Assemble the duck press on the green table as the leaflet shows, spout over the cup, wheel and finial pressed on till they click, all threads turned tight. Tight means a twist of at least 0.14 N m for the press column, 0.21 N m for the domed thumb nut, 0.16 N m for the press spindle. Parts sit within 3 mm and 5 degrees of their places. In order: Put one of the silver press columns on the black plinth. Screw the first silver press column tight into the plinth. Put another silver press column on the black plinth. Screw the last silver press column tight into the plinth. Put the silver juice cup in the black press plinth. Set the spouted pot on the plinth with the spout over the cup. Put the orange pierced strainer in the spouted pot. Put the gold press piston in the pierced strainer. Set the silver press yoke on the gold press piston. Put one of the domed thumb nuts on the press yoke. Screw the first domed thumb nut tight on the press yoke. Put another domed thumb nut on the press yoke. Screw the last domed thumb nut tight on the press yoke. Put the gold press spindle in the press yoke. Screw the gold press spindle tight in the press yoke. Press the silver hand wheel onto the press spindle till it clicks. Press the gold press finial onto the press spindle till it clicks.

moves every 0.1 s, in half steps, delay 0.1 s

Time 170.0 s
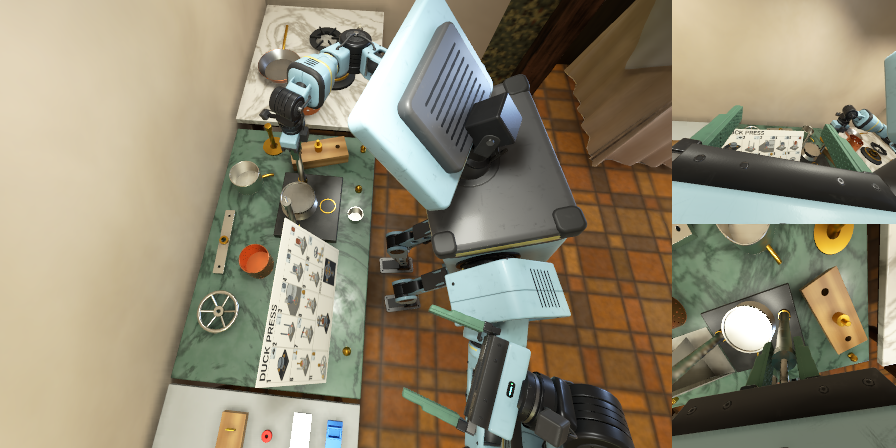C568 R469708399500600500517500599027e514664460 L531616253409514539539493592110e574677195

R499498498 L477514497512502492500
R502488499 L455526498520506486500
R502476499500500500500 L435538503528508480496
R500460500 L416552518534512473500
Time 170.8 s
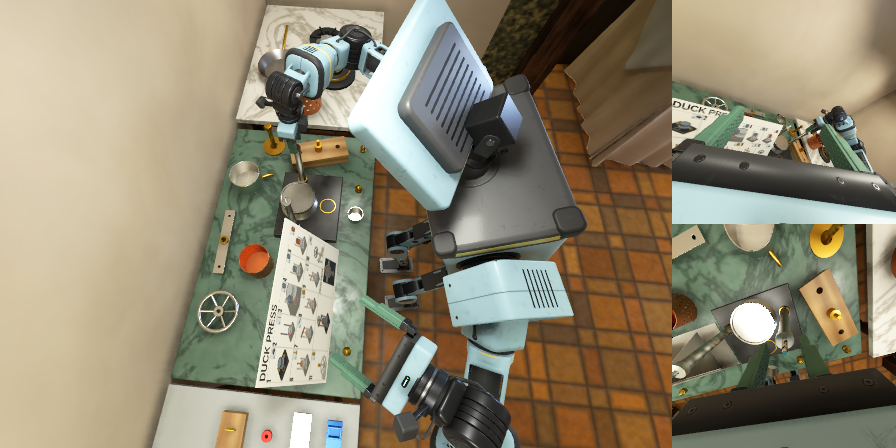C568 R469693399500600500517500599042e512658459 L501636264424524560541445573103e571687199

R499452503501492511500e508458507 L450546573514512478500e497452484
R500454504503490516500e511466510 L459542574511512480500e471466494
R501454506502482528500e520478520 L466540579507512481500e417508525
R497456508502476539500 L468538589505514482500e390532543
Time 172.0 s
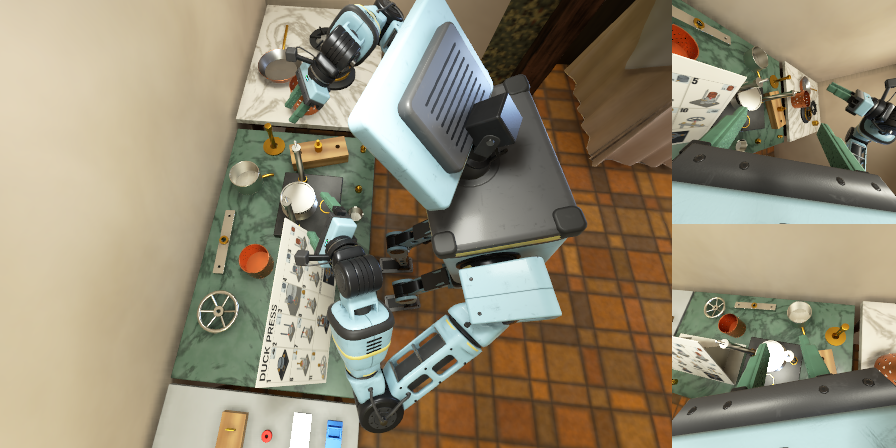C568 R468664401436575481471500596042e535652476 L490667332462552577531429563095e520689232

L543562610480512494500
L549566603479510497500
L554572594478508499497
L559578585475508503500
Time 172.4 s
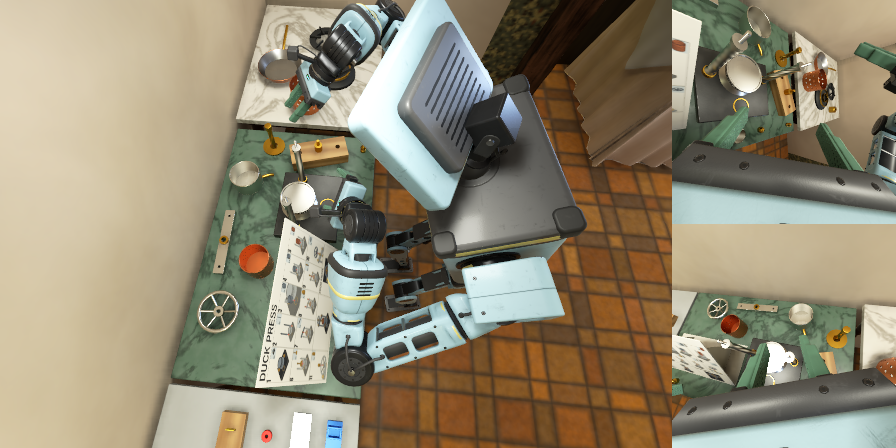C568 R468664401436574480470500595042e535652476 L499680353469563571533437570092e511689248

L560586574472506506500
L560596560469506510500
L559606543469506514496
L554614526469504519500e504516562
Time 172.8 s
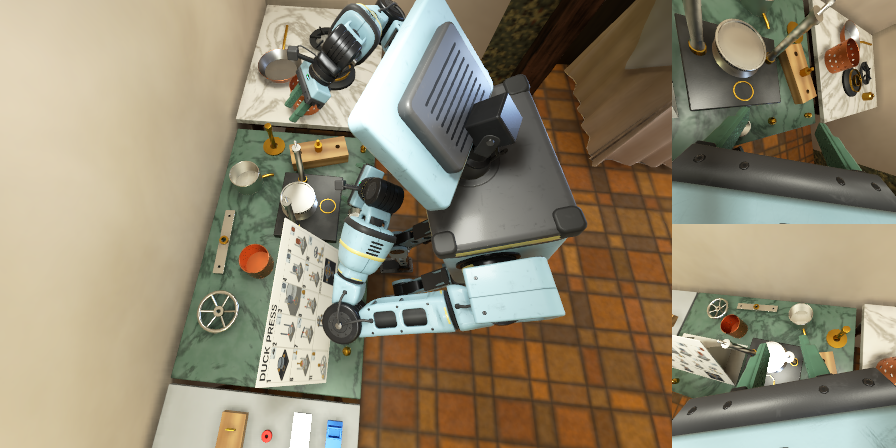C568 R468664401436575480470500596042e535652476 L512700368468576557540456580088e507691269

L547618507468502521500e507516549
L536620488470502525500e509516535
L522610472471504524496e497494521
L510592465477504522500e486468517
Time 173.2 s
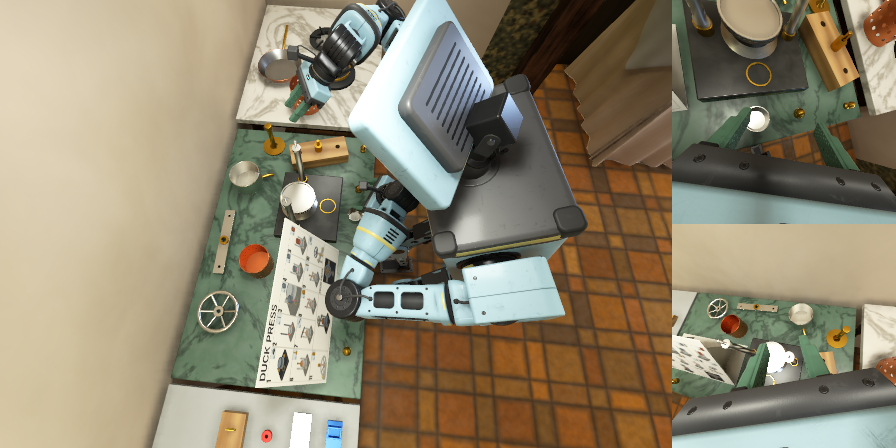C568 R468664401436575480470500596042e535652476 L522729367454580537548487587084e509694281

L502566466483502516500e484464514
L499544474490500511500e492474510
L500524485494500505500e496486506
hold
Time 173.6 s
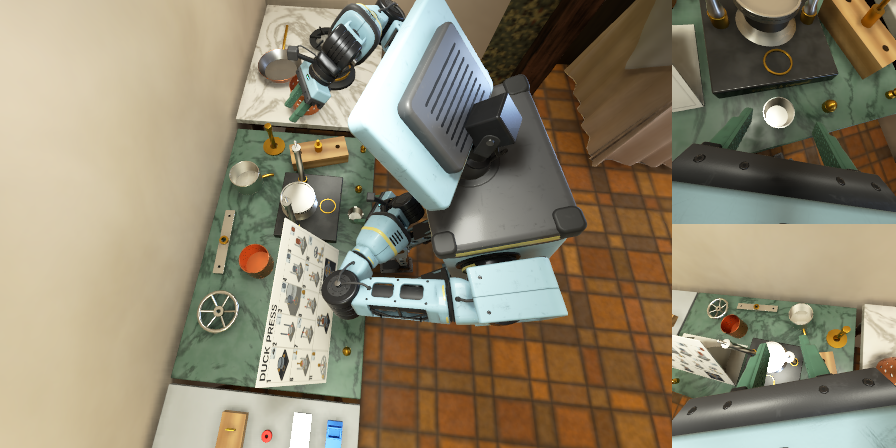C568 R468664401436574480470500596042e535652476 L522740362446578531549500587084e506688283

hold
hold
L500500500
L498504501
L494510501
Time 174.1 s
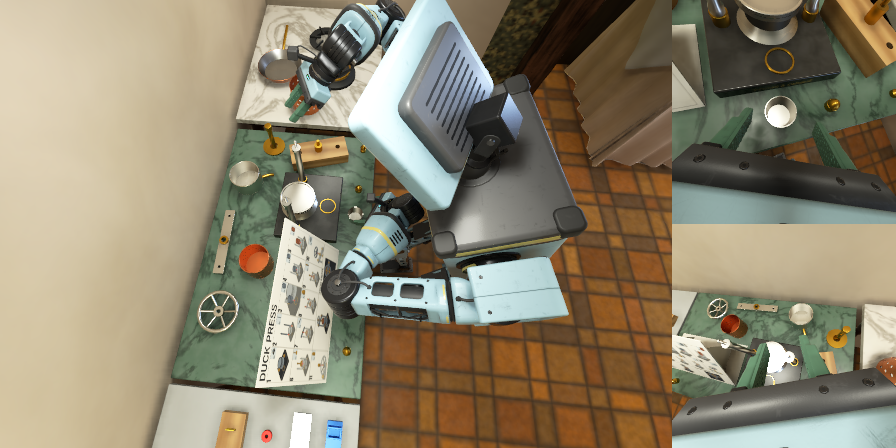C568 R468664401436575480470500596042e535652476 L522740362446579531549500587084e506688283

L485520505
L476534509
L473544512
L475548512
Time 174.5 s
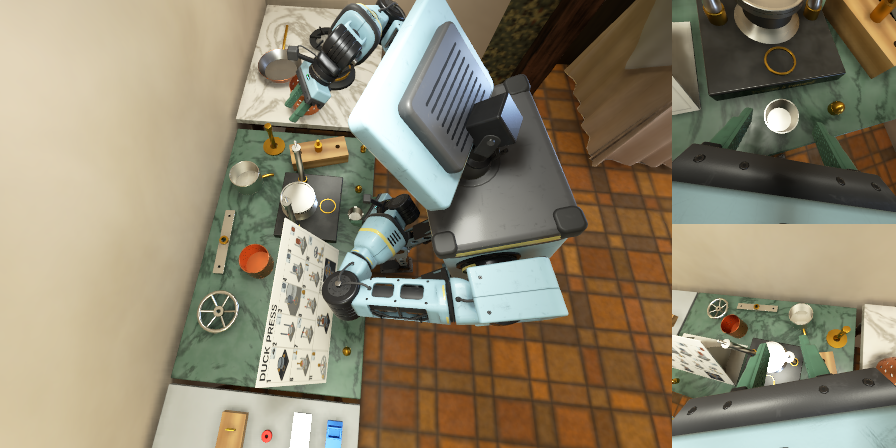C568 R468664401436575480470500596042e535652476 L518744363446579530549500587084e507690283

L480540509498500501500
L487528506
L495514502
L498506501
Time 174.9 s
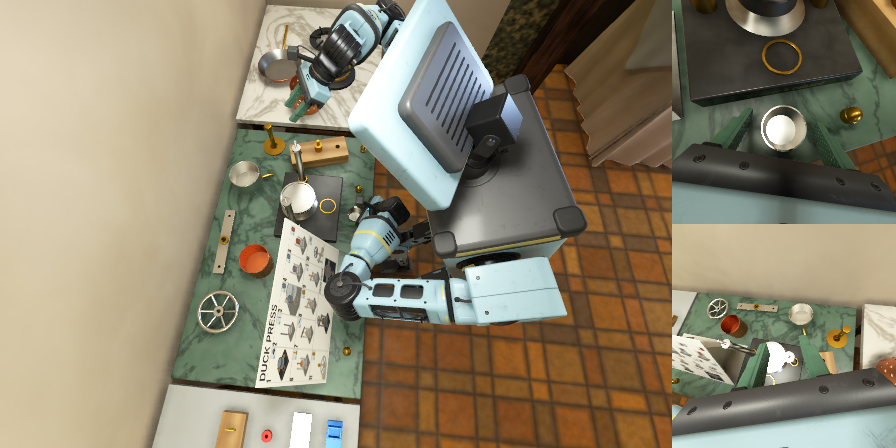C568 R468664401436575480470500596042e535652476 L514753365446579529549501587084e508693283

Le496496502
hold
L500498500500500500497
hold
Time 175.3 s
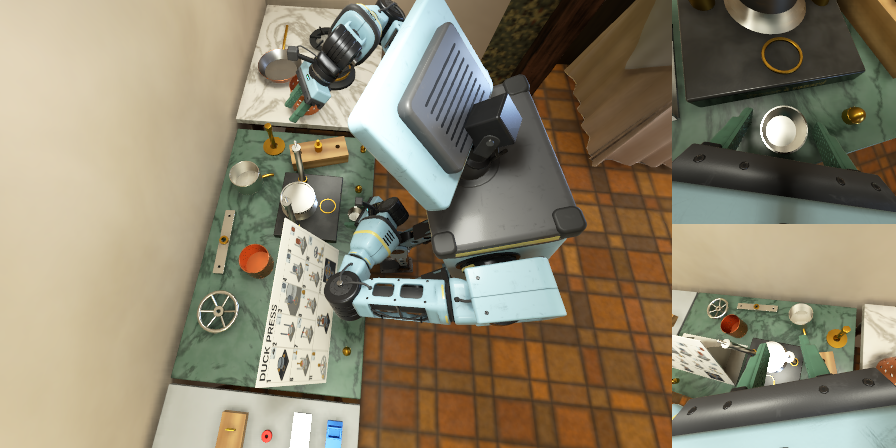C568 R468664401436575480470500596042e535652476 L514754365446579530549501587084e508693283

L500500500500500500497
hold
L500500500500500500497
hold
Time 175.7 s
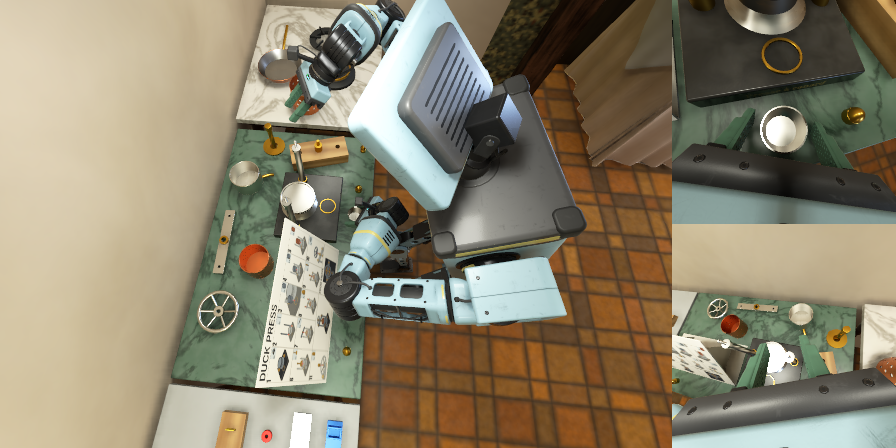C568 R468664401436575480470500596042e535652476 L514754365446579530549501587075e508693283

L500500500500500500497
hold
L500500500500500500497
hold
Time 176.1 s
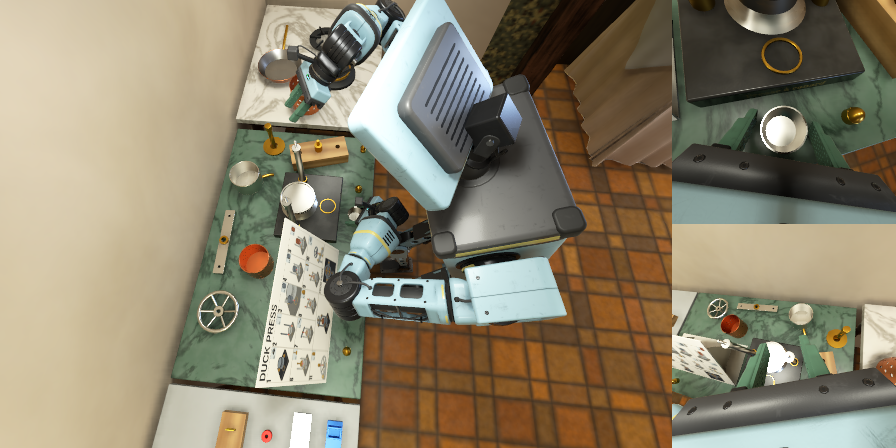C568 R468664401436575480470500596042e535652476 L514754365446579530549501587072e508693283

L500500500500500500497
hold
L500500500500500500497
hold
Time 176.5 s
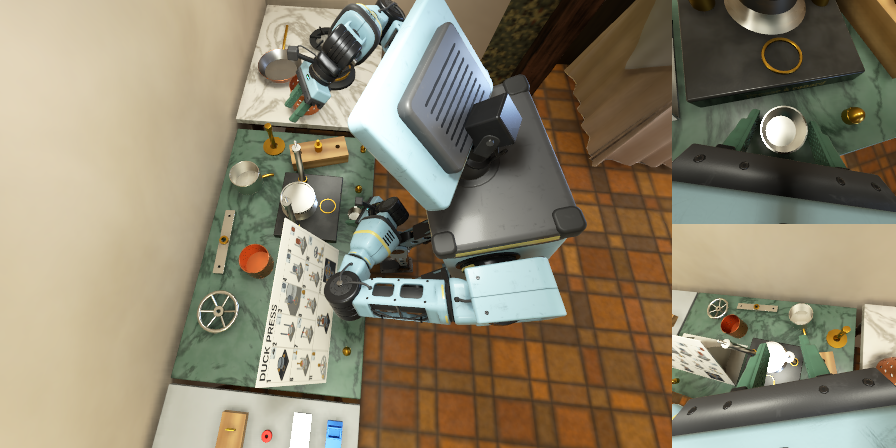C568 R468664401436575480470500596042e535652476 L514754365446579530549501587066e508693283

L500500500500500500497
hold
L500500500500500500497
hold
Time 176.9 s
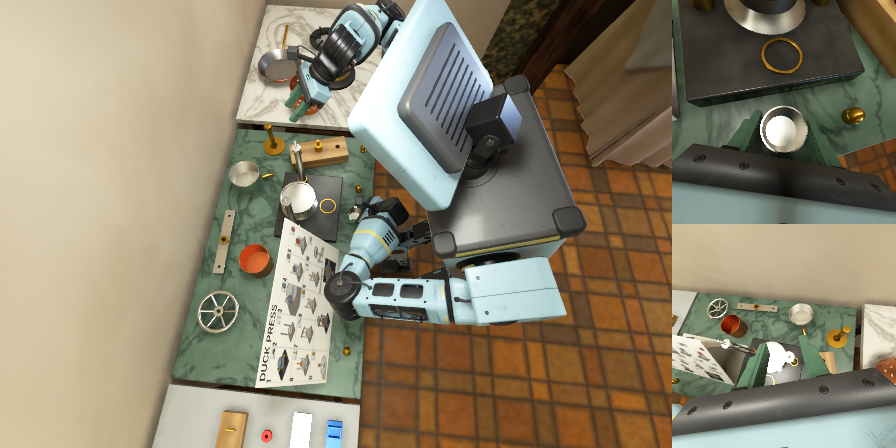C568 R468664401436575480470500596042e535652476 L514754365446579530549501587060e508693283

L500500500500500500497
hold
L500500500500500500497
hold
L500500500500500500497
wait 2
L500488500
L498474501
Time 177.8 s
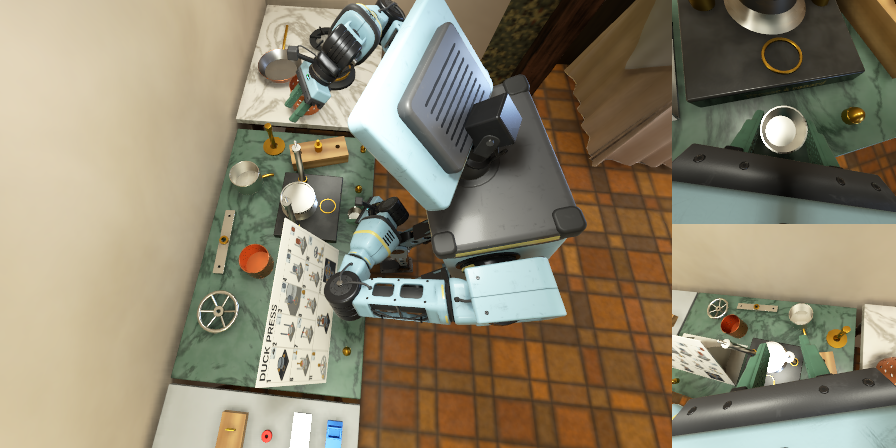C568 R468664401436575480470500596042e535652476 L514753365446579530549501587055e508692283

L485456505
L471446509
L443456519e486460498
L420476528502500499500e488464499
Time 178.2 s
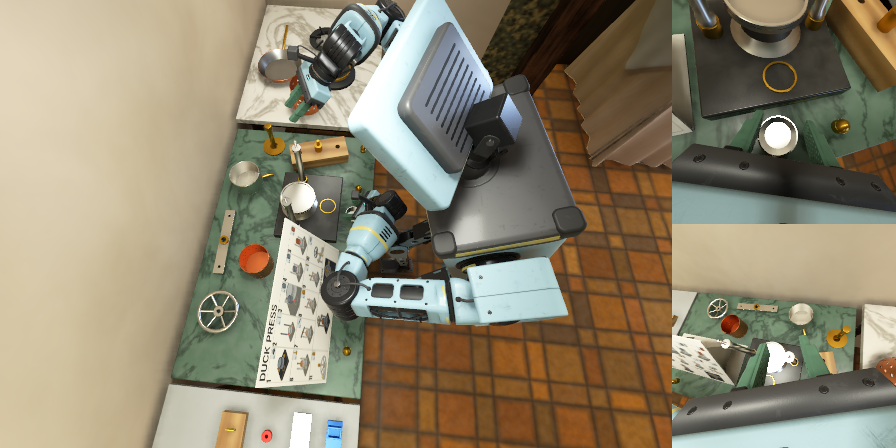C568 R468664401436574480470500596042e535652476 L507743367446579530549501587056e505686282

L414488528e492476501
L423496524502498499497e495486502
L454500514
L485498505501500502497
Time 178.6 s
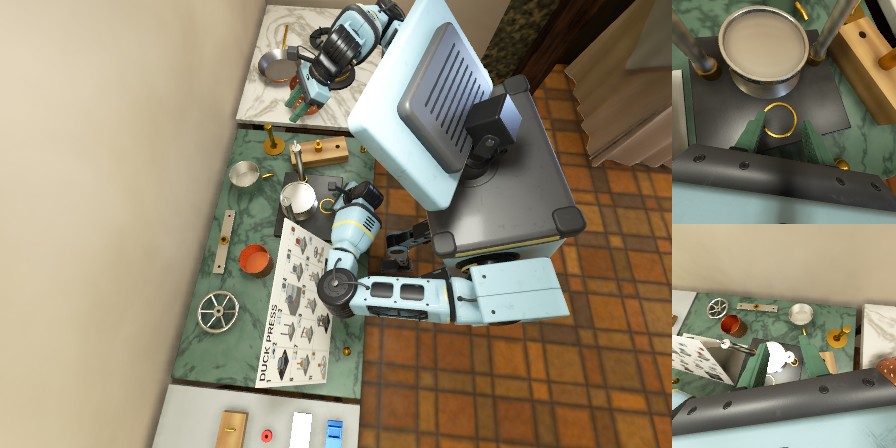C568 R468664401436575480470500596042e535652476 L491741372447579530548499588050e504682283

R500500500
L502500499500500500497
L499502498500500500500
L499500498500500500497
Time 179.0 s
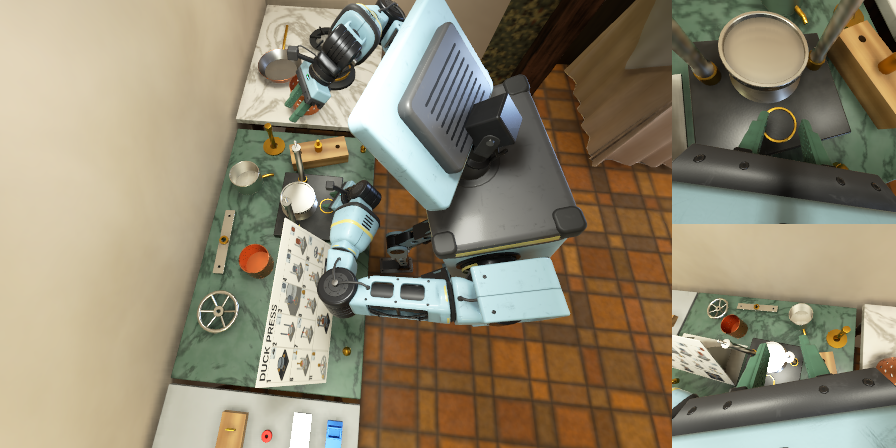C568 R468664401436575480470500596042e535652476 L491741372446579530548500588043e504682283

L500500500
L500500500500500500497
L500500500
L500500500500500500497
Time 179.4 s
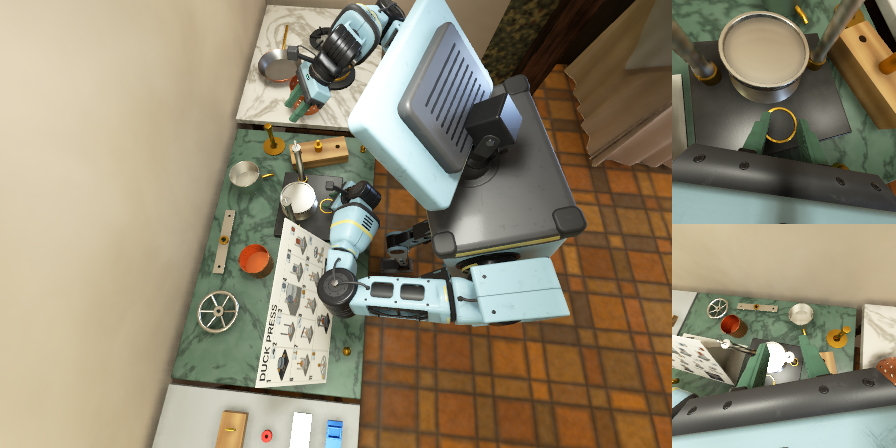C568 R468664401436575480470500596042e535652476 L491741372446579530548500587037e504682283

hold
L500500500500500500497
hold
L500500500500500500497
